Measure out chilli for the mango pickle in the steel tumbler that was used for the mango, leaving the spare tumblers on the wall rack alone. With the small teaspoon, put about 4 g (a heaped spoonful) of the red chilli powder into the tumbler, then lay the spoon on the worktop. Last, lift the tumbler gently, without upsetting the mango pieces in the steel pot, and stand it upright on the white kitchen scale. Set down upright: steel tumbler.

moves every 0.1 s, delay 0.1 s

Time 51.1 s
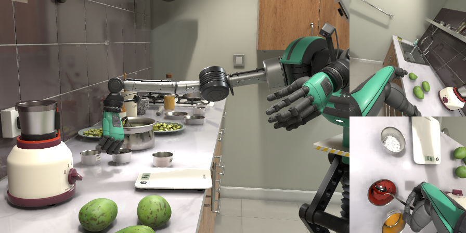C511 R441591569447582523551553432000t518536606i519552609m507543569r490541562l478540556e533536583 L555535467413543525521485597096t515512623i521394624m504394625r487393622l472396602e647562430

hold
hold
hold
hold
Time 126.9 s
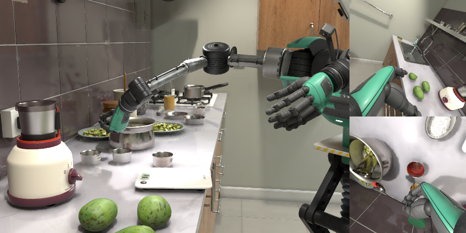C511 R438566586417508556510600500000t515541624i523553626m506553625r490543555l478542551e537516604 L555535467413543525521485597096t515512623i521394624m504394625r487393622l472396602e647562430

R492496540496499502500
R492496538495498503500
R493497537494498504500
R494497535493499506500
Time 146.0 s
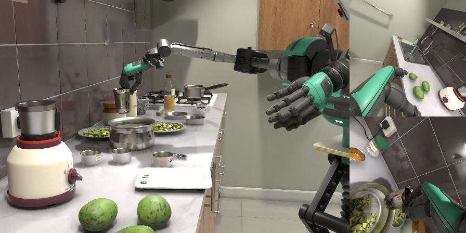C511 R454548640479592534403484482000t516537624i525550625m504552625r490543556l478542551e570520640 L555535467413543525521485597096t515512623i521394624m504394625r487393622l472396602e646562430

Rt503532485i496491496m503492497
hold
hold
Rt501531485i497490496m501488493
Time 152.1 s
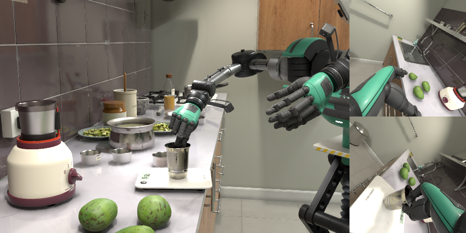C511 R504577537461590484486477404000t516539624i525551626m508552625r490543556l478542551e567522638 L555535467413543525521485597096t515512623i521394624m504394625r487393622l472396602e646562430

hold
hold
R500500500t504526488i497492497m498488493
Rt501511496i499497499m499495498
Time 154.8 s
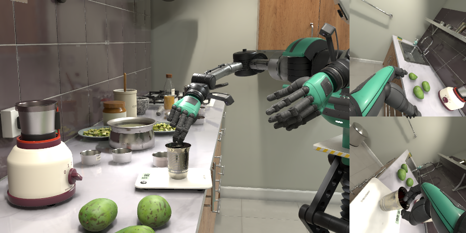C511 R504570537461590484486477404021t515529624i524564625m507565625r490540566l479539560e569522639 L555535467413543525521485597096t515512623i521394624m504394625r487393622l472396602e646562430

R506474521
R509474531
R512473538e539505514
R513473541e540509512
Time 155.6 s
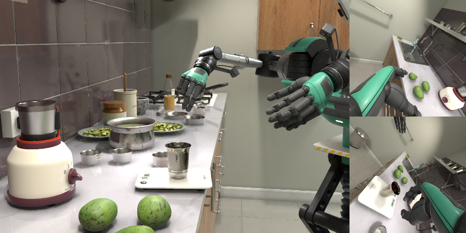C511 R512550562460590484486476404021t515529624i524564625m507565625r490540566l479539560e593525647 L555535468413543525521485597096t515512623i521394624m504394625r487393622l472396602e646562430

R502494509
hold
hold
hold
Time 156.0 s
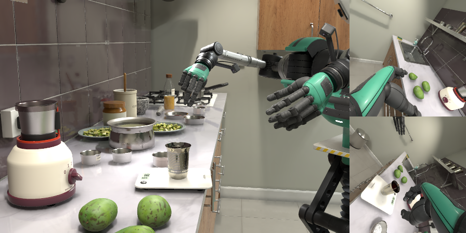C511 R513548565460590484486477404021t515529624i524564625m507565625r490540566l479539560e596526648 L555535467413543525521485597096t515512623i521394624m504394625r487393622l472396602e646562430

hold
R499502498499502497500t500495500i500505500m499505500
R497504496497504495500t500489500i500511500m499510500
R494506494495506492500t500485500i500516500m500515500
R492507492494507489500t500482500i500518500m500517500
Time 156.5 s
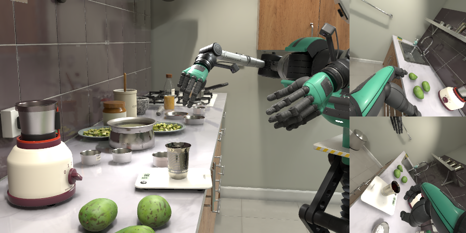C511 R512549564464592483482475405035t515522624i524572625m506572625r490540566l479539560e595525648 L555535467413543525521485597096t515512623i521394624m504394625r487393622l472396602e646562430

R491508490493508487500t500482500i500518500m500518500
R491509489492509486500t500481500i500518500m500518500
R490509489492510485500t500485500i500516500m500517500
R490510490492510485500t500489500m500511500
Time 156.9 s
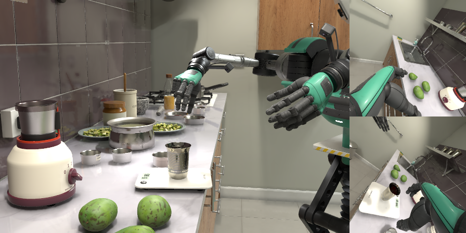C511 R509553560479595477466471411080t515499625i524595625m506595626r490540566l479539560e590523647 L555535467413543525521485597096t515512623i521394624m504394625r487393622l472396602e646562430

R491510490492509486500
R491510490492509486500
R490510489492510486500
R490510489492510485500
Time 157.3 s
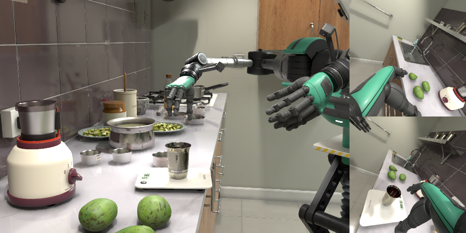C511 R506557556496595468449471419095t515492624i524602625m506602625r490540566l479539560e583522645 L555535467413543525521485597096t515512623i521394624m504394625r487393622l472396602e646562430

R491510490492510485500
R491510490492509486500
R491511490492509486500
R491511490492510486500
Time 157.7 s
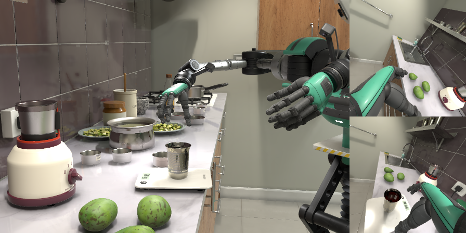C511 R502561551511590458433475430095t515492624i524602625m506603625r490540566l479539560e577522643 L555535467413543525521485597096t515512623i521394624m504394625r487393622l472396602e646562430

R491511490492510485500
R492511489492510486500
R493511489493509487500
R495512489493508487500
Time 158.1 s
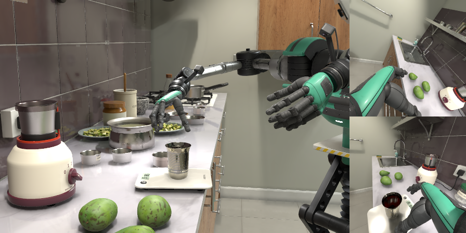C511 R499565546522581446420483442095t515492624i524602625m506603625r490540566l479539560e572522641 L555535467413543525521485597096t515512623i521394624m504394625r487393622l472396602e646562430

R498513488494507488500
R501515488494507490500
R504516487495506492500
R506516486496505493500
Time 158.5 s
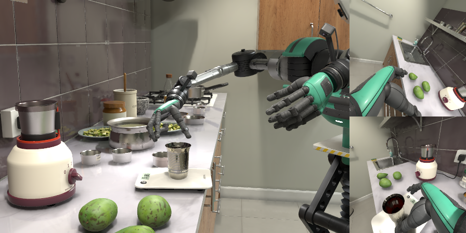C511 R499571541529572437413493452095t515492624i524602625m506603625r490540566l479539560e568522639 L555535467413543525521485597096t515512623i521394624m504394625r487393622l472396602e646562430

R506516487497504493500
R505515488497504494500
R504512491497504495500
R504508493498503497500
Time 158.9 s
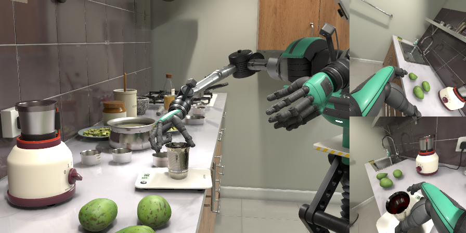C511 R501577536532566432410499457095t515492624i524602625m506603625r490540566l479539560e565522637 L555535467413543525521485597096t515512623i521394624m504394625r487393622l472396602e646562430

hold
hold
R500500500
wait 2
R501502497t500506500i500494500m500495500
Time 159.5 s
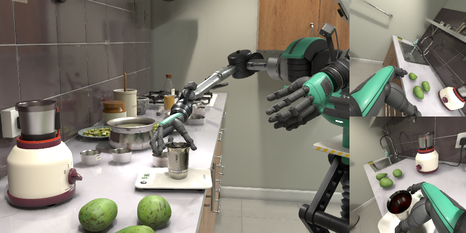C511 R502578534532565431409500459095t515492624i524602625m506603625r490540566l479539560e564523636 L555535467413543525521485597096t515512623i521394624m504394625r487393622l472396602e646562430

R502504495m500490500
R504506492499500499500m500495500
R504506491t500505500i500496500m500495500
R503506491t500505501
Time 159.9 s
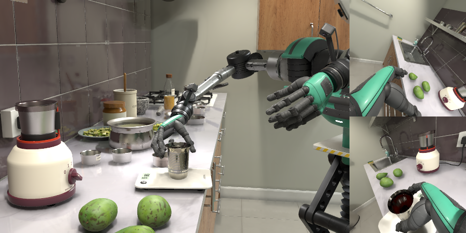C511 R503580532532564430409500459083t515498624i524596625m506595625r490540566l479539560e563523636 L555535467413543525521485597096t515512623i521394624m504394625r487393622l472396602e646562430

R502505493t500518501i499491501m500491500r500500498l500500498
Rt500504500i500498500m500499500r499500500l500500499
Rt500513499i499493500m500494499r500500498l500501498
Rt500491499i500503499m500503500r500500501l500500501
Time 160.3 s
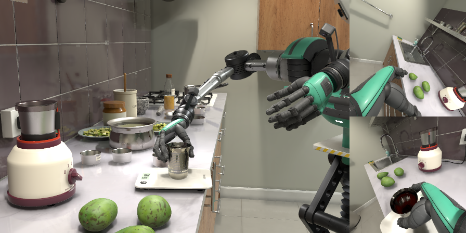C511 R504582530532564430409501459064t515510625i524589626m506589626r490540565l479539559e561523634 L555535467413543525521485597096t515512623i521394624m504394625r487393622l472396602e646562430

hold
hold
hold
Rt500505500i500494500m500495500
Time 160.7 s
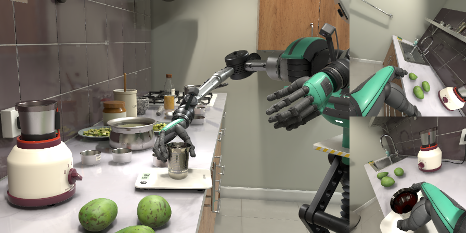C511 R504582530532564430409501459075t515502624i524592625m506592626r490540566l479539559e561523635 L555535467413543525521485597096t515512623i521394624m504394625r487393622l472396602e646562430

Rt500505500
Rt500505500i500494500
Rt500505500i500494500m500495500
Ri500494500m500495500
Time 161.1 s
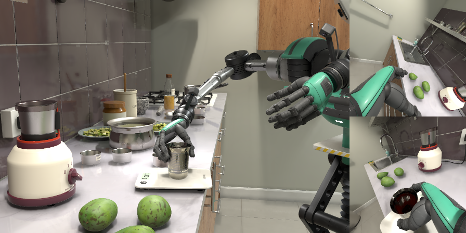C511 R504582530532564430409501459066t515506624i524586625m506587626r490540566l479539560e561523635 L555535467413543525521485597096t515512623i521394624m504394625r487393622l472396602e646562430

Rt500504500i500494500m500495500
Rt499500500i500499500m500500499
Rt500507500i500497500m500498499r500500499l500500499
Rt501514499i499494500m500495499r500500497l501500497
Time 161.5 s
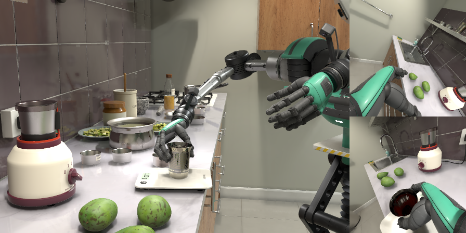C511 R503582530532564430409501459060t515508624i524582625m506584626r490540566l479539560e561523635 L555535467413543525521485597096t515512623i521394624m504394625r487393622l472396602e646562430

Rt501519499i499492500m500492499
Ri499491499m500492499r500500497l501501497
Rt501518498i499489499m500490499r500500497l501501497
hold
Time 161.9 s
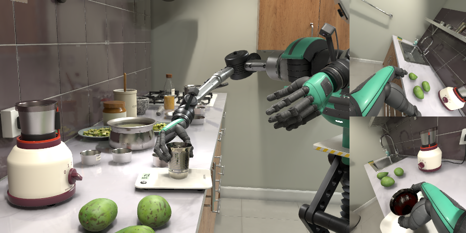C511 R504582530532564430409501459057t515511625i524583625m506584625r490540563l479539557e561523635 L555535467413543525521485597096t515512623i521394624m504394625r487393622l472396602e646562430

Rr500500497l500500498
Rr500500497l500500498
Rt501521497i499488499m500489498l500500498
R500496501501499501500t501523497i499487499r500501498l500501498
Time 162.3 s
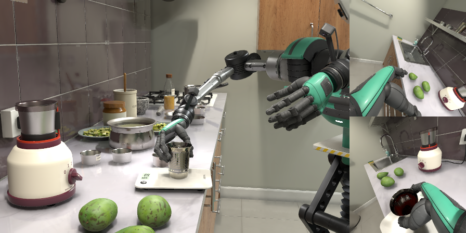C511 R503582530532564430409501459057t515510624i524582625m506583625r490540559l479540554e561523635 L555535467413543525521485597096t515512623i521394624m504394625r487393622l472396602e646562430

R498491503502499501500t501524497m500488498
R492484508504498502500t502524497r500501499l500501499
R487480514507496503500r499501499l500501499
R481478520511494505500
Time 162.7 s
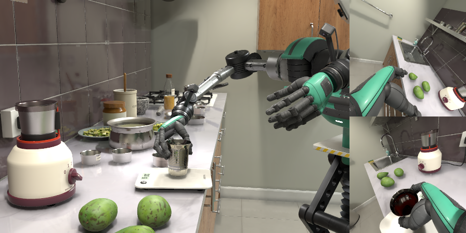C511 R502579531532566432410501457056t515510624i524582626m506583625r490541557l479541552e562523635 L555535467413543525521485597096t515512623i521394624m504394625r487393622l472396602e646562430

R477480525514493506500
R476484526516492507500r500501499
R476488525517492507500
R477492524517491507500
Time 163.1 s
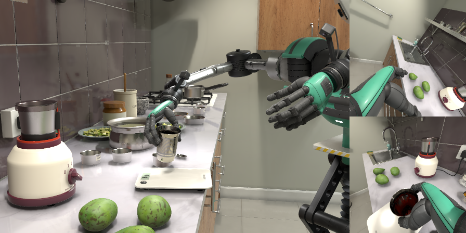C511 R494572541532579448414501449056t515510624i524582626m506583625r490542557l478542551e561522635 L555535467413543525521485597096t515512623i521394624m504394625r487393622l472396602e646562430

R478495523517491507500
R479496522517491507500
R479497522517492507500
R478497522517492508500
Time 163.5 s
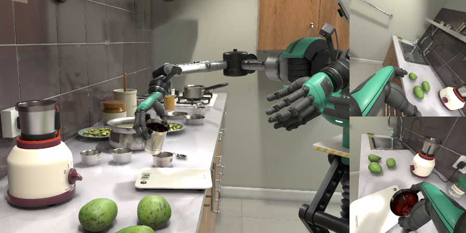C511 R485570551528592472420506440056t515510624i524582626m506583625r490542556l478542551e557522631 L555535467413543525521485597096t515512623i521394624m504394625r487393622l472396602e646562430

R479498522517491508500
R479499521517491507500
R480500520517492507500
R480500520517492507500
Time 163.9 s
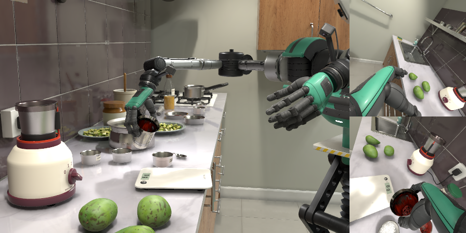C511 R476570561520598497427513433056t515510624i524582626m506583625r490542556l478542551e552522627 L555535467413543525521485597096t515512623i521394624m504394625r487393622l472396602e646562430

R479501520517491508500
R480502520517491508500
R480502520517491508500
R481503519517491507500e491497491
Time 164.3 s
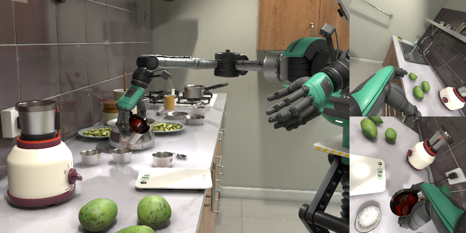C511 R467571570508597521433521428056t515510624i524582626m506583625r490542556l478542551e548522622 L555535467413543525521485597096t515512623i521394624m504394625r487393622l472396602e646562430

R481504519517491507500
R481505517517491508500
R482507516517491508500
R483509516517492508500
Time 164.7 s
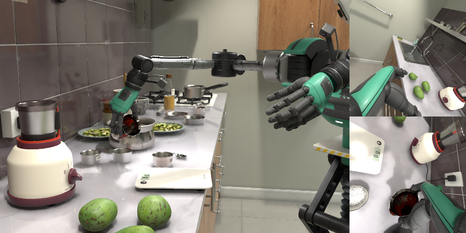C511 R458572578495590543440532427056t515510624i524582626m506583625r490542556l478542551e545522619 L555535467414543525521485597096t515512623i521394624m504394625r487393622l472396602e646563430

R484510515517492508500
R486511513517491508500
R488511511517491507500
R491512508516492507500
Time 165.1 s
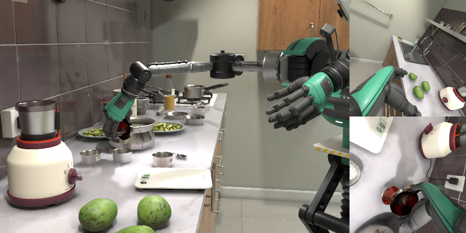C511 R450576585479576561444542429056t515510624i524582626m506583625r490542556l478542551e543523616 L555535467413543525521485597096t515512623i521394624m504394625r487393622l472396602e646563430

R493513505515492507500
R496511502512493505500
R498508501508495504500t503524497r500501500
R499504500504498502500
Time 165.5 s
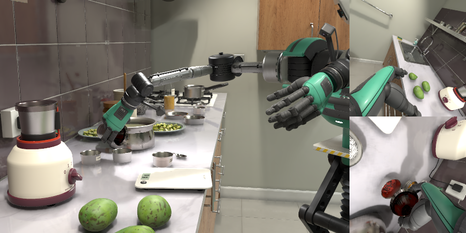C511 R447581588466560572447552432056t515510624i524582626m506583625r490542556l478542551e543525615 L555535467414543525521485597096t515512623i521394624m504394625r487393622l472396602e646563430

hold
hold
hold
hold
